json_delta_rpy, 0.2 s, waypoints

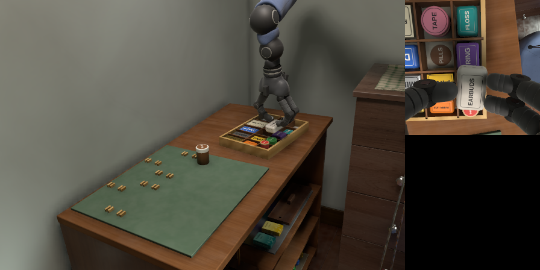R 546 -292 103, -5 -10 -99, -91 42 0, 32, tips 0 -29 159, 15 25 160, -15 25 160. Camera 322 902 597, 36 -84 -40, -93 -36 -7

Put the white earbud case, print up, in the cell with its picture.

{"arm": {"position": {"x": -21.9, "y": -70.6, "z": -1.4}, "rotation": {"roll": -1.1, "pitch": 0.8, "yaw": 2.0}, "grip": 0.11, "thumb": {"thumb_x": 0.0, "thumb_y": 5.3, "thumb_z": -2.1}, "index": {"index_x": 0.0, "index_y": -4.4, "index_z": -1.6}, "middle": {"middle_x": 0.0, "middle_y": -4.4, "middle_z": -1.6}}}
